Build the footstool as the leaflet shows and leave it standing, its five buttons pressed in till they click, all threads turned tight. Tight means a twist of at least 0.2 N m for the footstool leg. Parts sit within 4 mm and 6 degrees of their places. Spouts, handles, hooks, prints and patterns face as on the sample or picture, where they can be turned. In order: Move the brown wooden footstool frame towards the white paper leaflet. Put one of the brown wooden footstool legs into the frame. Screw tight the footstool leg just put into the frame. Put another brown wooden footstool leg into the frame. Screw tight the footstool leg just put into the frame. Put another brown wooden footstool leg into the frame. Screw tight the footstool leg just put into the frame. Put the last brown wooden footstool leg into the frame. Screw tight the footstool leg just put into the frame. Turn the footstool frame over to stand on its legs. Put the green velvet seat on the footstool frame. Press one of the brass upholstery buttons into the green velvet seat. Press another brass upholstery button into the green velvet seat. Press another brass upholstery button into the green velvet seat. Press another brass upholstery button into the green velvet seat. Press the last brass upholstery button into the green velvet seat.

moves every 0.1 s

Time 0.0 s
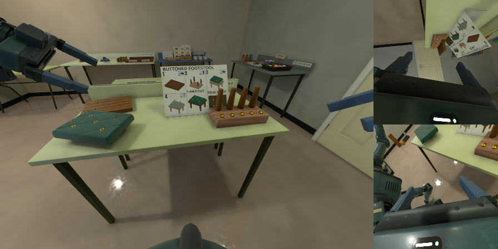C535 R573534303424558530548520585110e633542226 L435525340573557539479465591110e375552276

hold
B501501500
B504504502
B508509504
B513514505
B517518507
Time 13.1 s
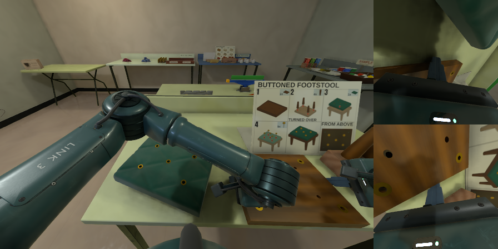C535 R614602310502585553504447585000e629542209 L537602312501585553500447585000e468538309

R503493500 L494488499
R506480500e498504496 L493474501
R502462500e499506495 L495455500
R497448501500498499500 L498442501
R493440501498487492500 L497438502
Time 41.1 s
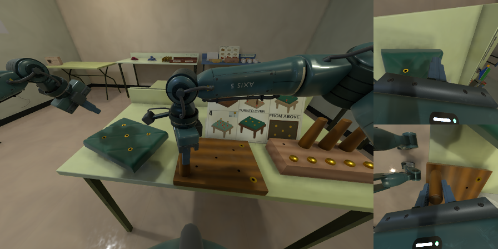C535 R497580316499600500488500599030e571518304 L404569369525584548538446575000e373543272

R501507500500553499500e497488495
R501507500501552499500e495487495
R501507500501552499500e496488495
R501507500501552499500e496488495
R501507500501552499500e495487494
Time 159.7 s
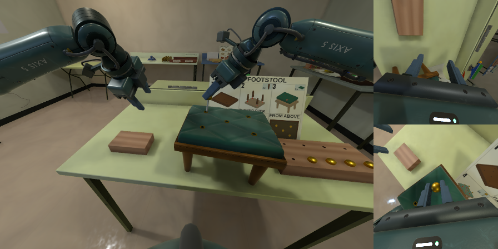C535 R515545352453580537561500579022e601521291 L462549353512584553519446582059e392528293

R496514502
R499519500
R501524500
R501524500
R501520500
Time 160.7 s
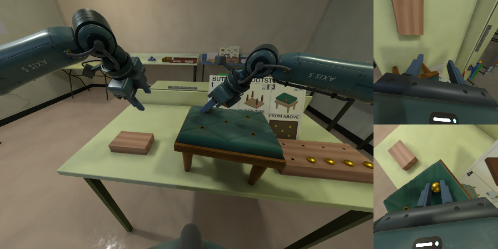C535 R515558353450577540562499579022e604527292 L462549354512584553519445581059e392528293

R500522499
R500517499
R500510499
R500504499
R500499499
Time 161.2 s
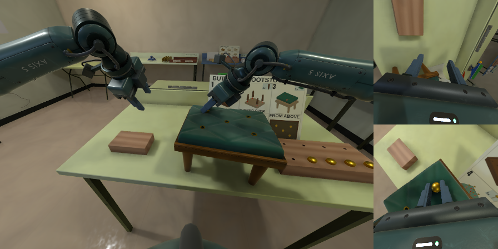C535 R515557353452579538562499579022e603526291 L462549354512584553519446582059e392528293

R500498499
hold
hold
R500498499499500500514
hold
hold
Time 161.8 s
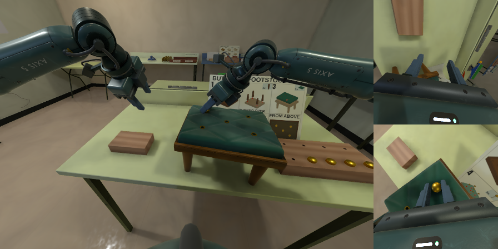C535 R515557352453580537561500579031e602525292 L462549354512584553519445582059e392528293

hold
hold
hold
R500496500500500500505
R501489500
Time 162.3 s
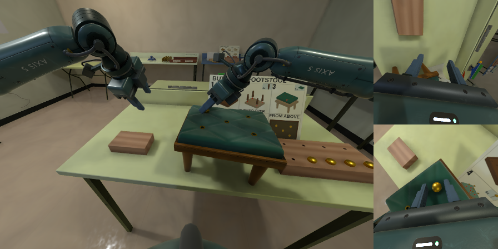C535 R515556352453580537561500579041e602525292 L462549353512584553519446582059e392528293

R510484497500502500500
R528486492500507500500
R545491486501511500500
R557496483501514500500
R561499481500514500500
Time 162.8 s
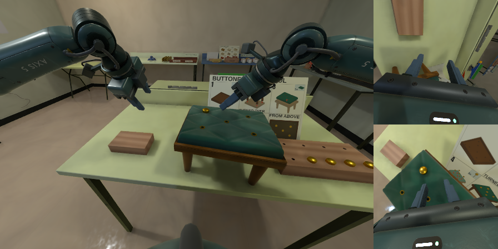C535 R531551347458579544572499569041e613525281 L462549354512584553519446582059e392528293

R563500481499515500500e534510455
R562500481499515500500
R563500480500515500500
R563501480500515500500
R563501481500515499500
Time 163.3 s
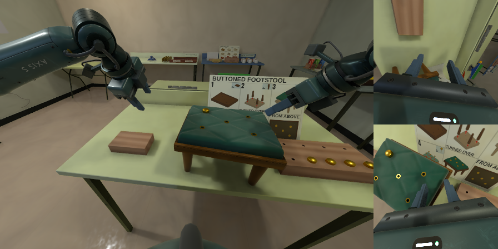C535 R568551336472579554589500545041e629534257 L462549354512584553519446582059e392528293

R559507482500515499500
R555518483500515500500
R549531485500515500500
R544542487500515500500
R539547488500514500500
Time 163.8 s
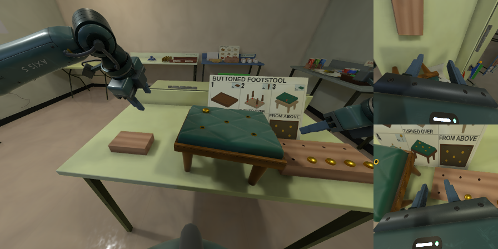C535 R592562329487579560598500522041e634546235 L462549354512584553519446582059e392528293

R537548488500514500500e497520464
R530539490500511499500e497516473
R521526493500508500500
R512515496499505500500
hold
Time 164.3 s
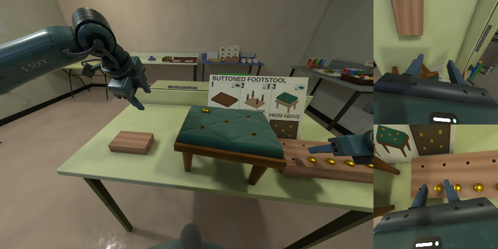C535 R606580324498579561600500504041e633553222 L462549354512584553519445582059e392528293

hold
hold
R500506500
R499512500501500500496
R499516500
R500517500
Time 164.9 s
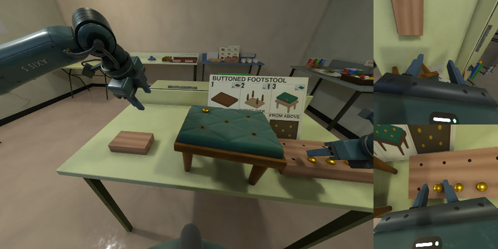C535 R606583324498579562600500504037e632553221 L462549353512584553519446582059e392528293

R500515500
R500512500
R500506500
hold
hold
R500500500500500500463
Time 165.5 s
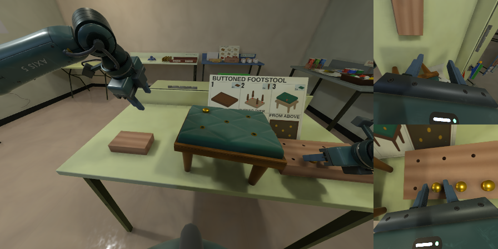C535 R606589324498579562600500504037e632553220 L462549354512584553519446582059e392528293

hold
hold
hold
hold
hold
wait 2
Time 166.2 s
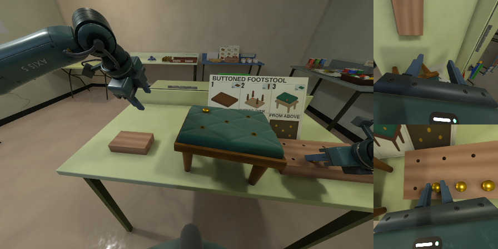C535 R606589324498579562600500504023e632553220 L462549354512584553519446582059e392528293

R500492500
R500482500
R500470500
R499461500
R496457500499498500500
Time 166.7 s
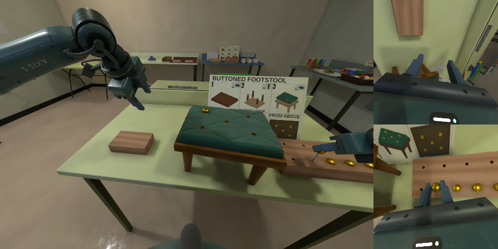C535 R606576324498579562600500504023e633552222 L462549354512584553519446582059e392528293

R490457501499495500500
R477458501500488500500
R465457501500482500500
R456457500500478500500
R451458500500476500500
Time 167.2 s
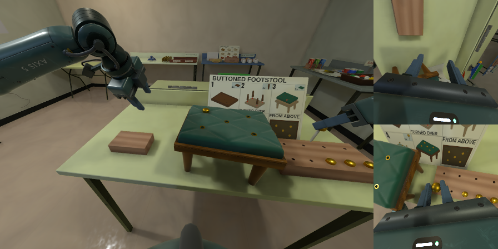C535 R590553324481579558595500532023e634546234 L462549354512584553519446582059e392528293

R448460500500475500500
R447464500500476500500e494473534
R445475500500479501500
R441485500500482501500
R437495500500484501500
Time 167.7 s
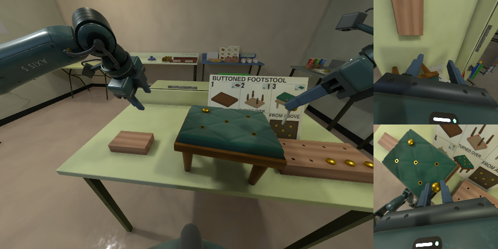C535 R560539324460579546576500565023e630533252 L462549354512584553519446582059e392528293

R435500500500485500500
R436503500500486500500e481477535
R436503499500487501500
R439502499501488501500
R445502500501488501500
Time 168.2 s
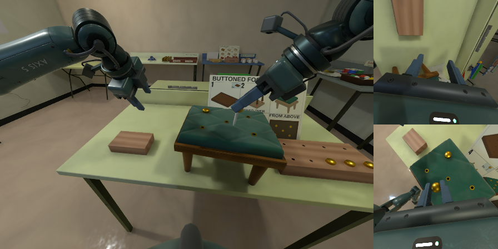C535 R527540323450579535557499582023e619522271 L462549354512584553519446582059e392528293

R459502500500491501500
R474501500500495500500
R488500500500498500500
hold
hold
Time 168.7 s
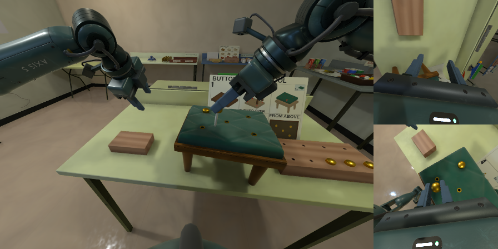C535 R517541323448579531552500586023e612519279 L462549353512584553519446582059e392528293

hold
hold
R495502503
R489504507
R483506511
R482507512
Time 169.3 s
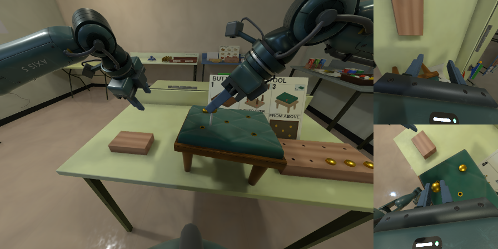C535 R513542326448579531552500586023e609518282 L462549354512584553519446582059e392528293

R486509509e491497508
R493511504
R498512501
R500516500
R500519500
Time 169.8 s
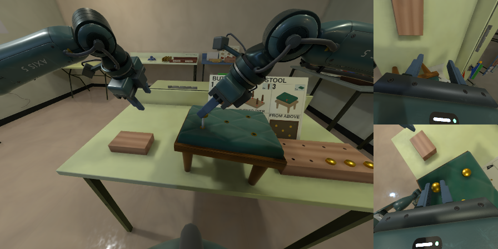C535 R509548329448579532552500586023e607519285 L462549354512584553519446582059e392528293

R500521500
R500520500
R500517500
R500515500
R500515500
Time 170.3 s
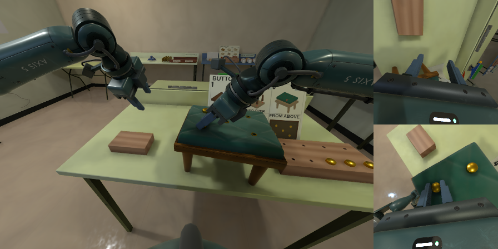C535 R509557329448579532552500586023e608523286 L462549353512584553519446582059e392528293

R501517499
R501521499
R500521499
R500520499497499497500
R500515499
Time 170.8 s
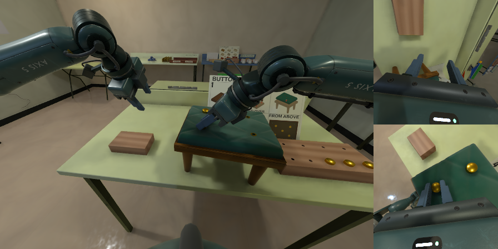C535 R509557329445577534552499586023e609524286 L462549354512584553519445581059e392528293

R500509499
R500503499
R500498499
R500497499
hold
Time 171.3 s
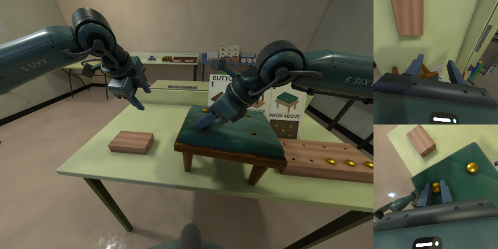C535 R509557329447579532551500586023e608523286 L462549353512584553519446582059e392528293

hold
hold
R500500500
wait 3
R500500500500500500513
hold
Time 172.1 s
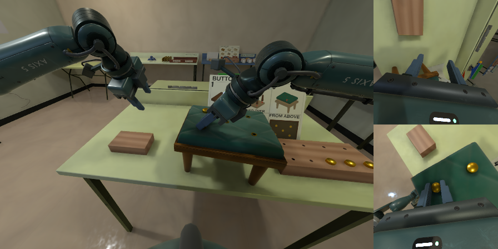C535 R509557329448579531551500586023e608523286 L462549353512584553519446582059e392528293

hold
hold
R500500499500500500505
R500493499
R502484500500501500500
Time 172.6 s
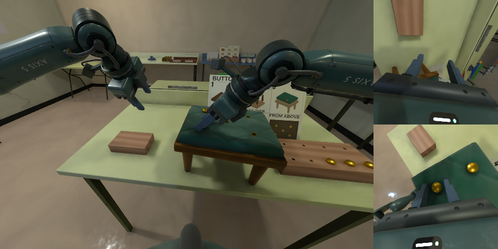C535 R509556328448579532551500586041e608523286 L462549353512584553519446582059e392528293

R516482500500505500500
R534487499500510500500
R551492498500515500500
R560497497500518500500
R563500497500520500500e532514456
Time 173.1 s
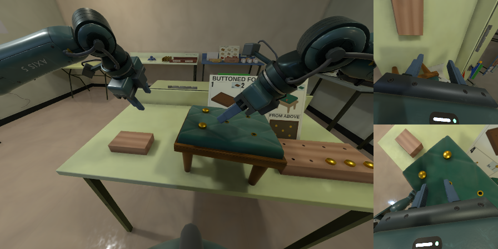C535 R528550328455579541567500574041e619525274 L462549354512584553519446582059e392528293

R565500497500521500500e528516455
R565500497500520500500e523518457
R565501497500520499500
R565501497500520499500
R566501497500520500500
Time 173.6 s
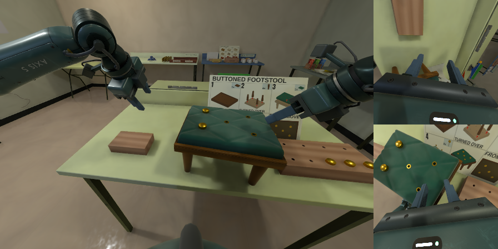C535 R562550326473578556590500545041e631535251 L462549354512584553519445582059e392528293

R564506497500519500500
R561514497500518499500
R556524497500517499500
R553533497500516500500
R552538496500516500500e498523466
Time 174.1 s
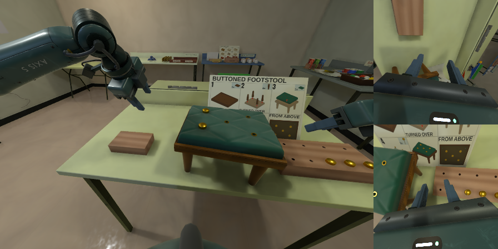C535 R591558325490578561599500517041e634547232 L462549354512584553519446582059e392528293

R552540496500516500500e497521468
R549538496500515499500e496517473
R545535496500514499500
R535527497500511500500
R524518498500508500500
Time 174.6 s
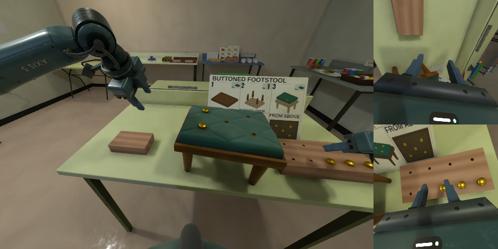C535 R618578323507578562599500488041e632555219 L462549354512584553519445582059e392528293

R511508499
hold
R500500500
hold
R500500500
R500504500
R500510500500500500496
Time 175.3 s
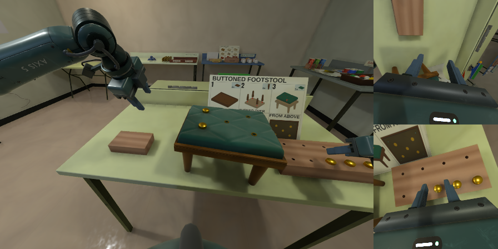C535 R621581322509578562599500485041e632555217 L462549354512584553519446582059e392528293

R500515500
R499518500
R500516500
R500512500
R500507500
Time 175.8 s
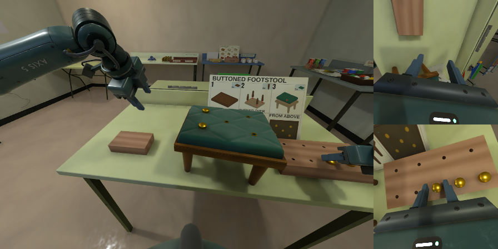C535 R621589322509578562599500485037e631555216 L462549354512584553519446582059e392528293

hold
hold
R500500500500500500463
hold
hold
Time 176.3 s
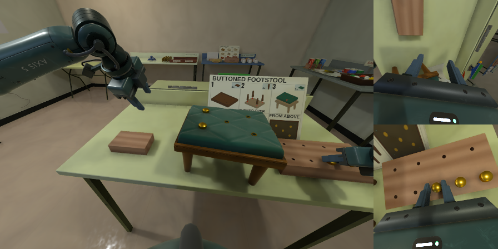C535 R621589322509578561599500485028e631555216 L462549354512584553519446582059e392528293

hold
hold
hold
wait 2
R500491500
R500481500
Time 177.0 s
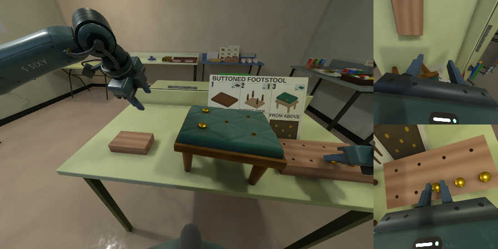C535 R621588322509578562599500485022e631555216 L462549353512584553519446582059e392528293

R500467500e501501509
R499459501e503500511
R495456501500498500500
R486459501499495500500
R471459504500490500500
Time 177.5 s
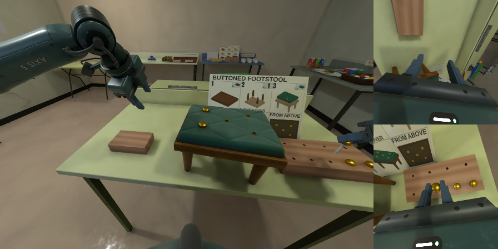C535 R618567323507579561599500488022e633553222 L462548354512584553519446582059e392528293

R456461506500485500500
R446464506500481500500
R442465506500479500500
R441465506500479500500
R441465505500479501500e495471535
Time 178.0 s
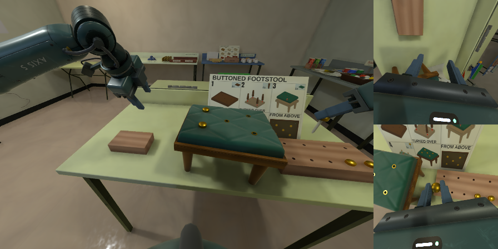C535 R591548325487579561598499521022e633543238 L462548354512584553519446582059e392528293

R440471505500479501500
R439477505500479500500
R435489506500479500500
R433497506500479501500
R435502505500480501500e484481534
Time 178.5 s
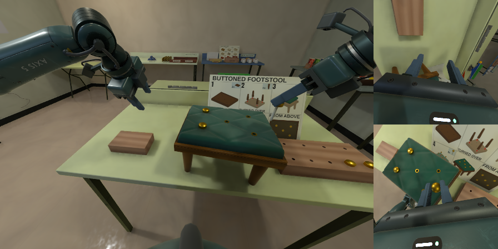C535 R554539328463579549580500560022e628530257 L462549354512584553519446582059e392528293

R440503505500482501500e482482533
R455503503501486501500e485488525
R472502502501491501500
R488501501500496500500
R496500500
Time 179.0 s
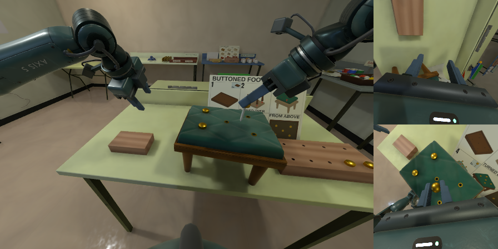C535 R537540330455579542568500573022e621524269 L462549354512584553519446582059e392528293

R500500500500500500500
hold
R500501501
R495503505
R491505509
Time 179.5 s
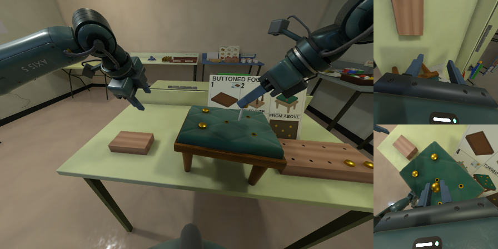C535 R536541330455578542568500573022e620524270 L462549354512584553519446582059e392528293

R486507514
R484508516
R487509512
R493510507
R497513503
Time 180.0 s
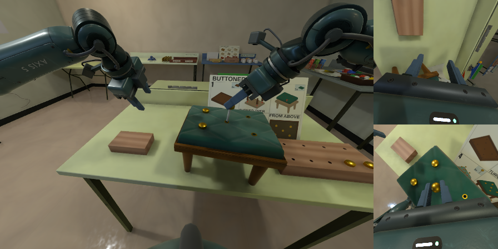C535 R530546337455579542568500573022e616523276 L462549354512584553519446582059e392528293

R500516501
R501520500
R500522500
R500520500
R500517500
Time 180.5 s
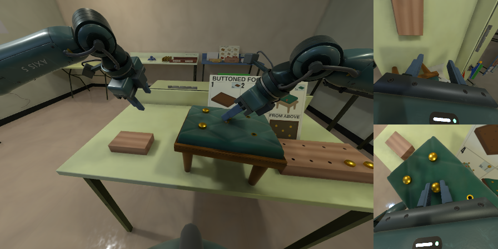C535 R530556337455579542568500573022e618527276 L462549353512584553519446582059e392528293

R500515499e502503498
R500515499e502503498
R500518499e502504499
R500521499
R500522499
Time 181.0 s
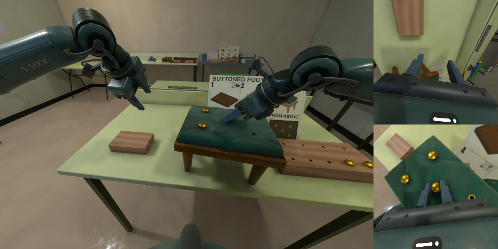C535 R530557337453576545569499573022e619528275 L462549354512584553519445581059e392528293

R500521499
R500516500
R500509500
R500504500
R500499500
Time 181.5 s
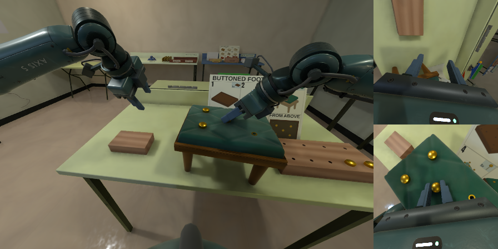C535 R530557337454577544568499573023e618528276 L462549354512584553519445582059e392528293

R500498500
hold
hold
hold
R500500500500500500500
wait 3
R500500500500500500514
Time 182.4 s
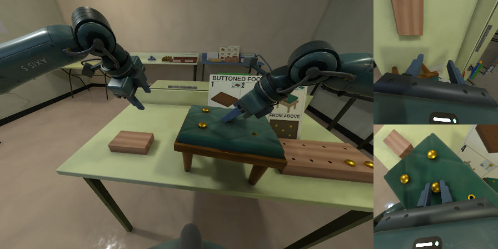C535 R530557337455579543568499573022e618527276 L462549353512584553519446582059e392528293

hold
hold
hold
R500500500500500500505
R500493499500500501500
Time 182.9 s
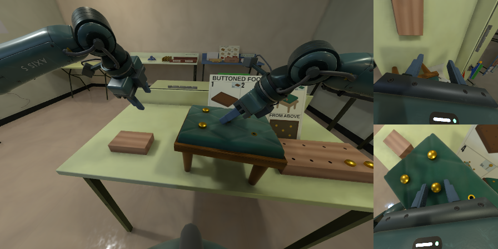C535 R530557337455579543568499573041e618527276 L462549353512584553519446582059e392528293

R502484499
R518482498500507500500
R537487496500515500500
R554492493500521500500
R564497492500525500500
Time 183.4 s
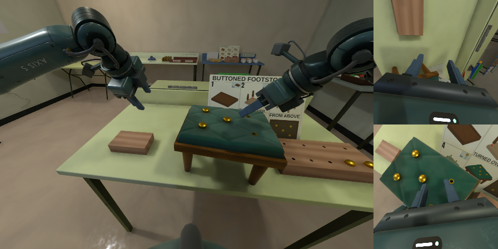C535 R543550335463578550581500559041e623528267 L462549354512584553519446582059e392528293

R568499492501527500500
R569501491501528500500
R569503490500527500500
R567505490500525500500
R565513490500521499500
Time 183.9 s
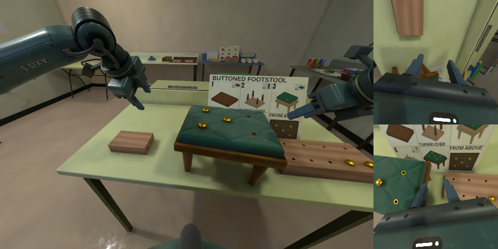C535 R583551330493577563599500511041e632538246 L462549354513584553519446582059e392528293

R562523490500518499500
R559530490500515500500
R558533490500513500500e500525462 Le500500500
R558533490500513499500e497523467
R558533491500513500500
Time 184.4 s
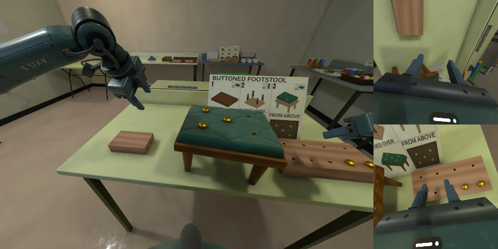C535 R614567325510577563599500485041e633551226 L462549353512584553519446582059e392528293

R555532490500512500500
R553531490500511500500
R541524493500509499500
R527516495500506499500
R513507498500503500500
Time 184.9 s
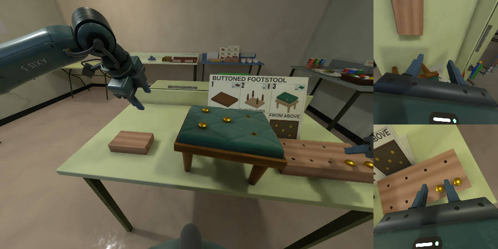C535 R634580321519577561595500470041e631556215 L462549353512584553519446582059e392528293

hold
hold
hold
hold
hold
R500506500e499505499
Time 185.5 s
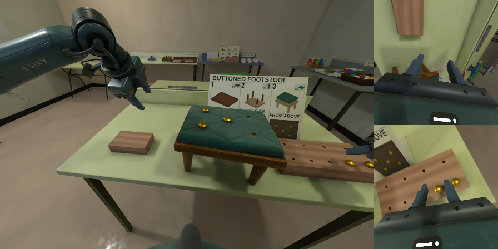C535 R636580321519577560595500469041e631556215 L462549354512584553519446582059e392528293

R499512499500500500496
R499516499
R499517500
R500515500
R500512499
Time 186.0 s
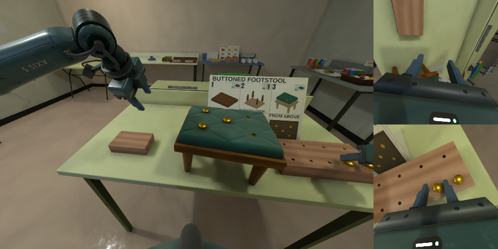C535 R635587321519577560595500469037e630558214 L462549353512584553519446582059e392528293

R500507499
hold
hold
R500500500500500500463
hold
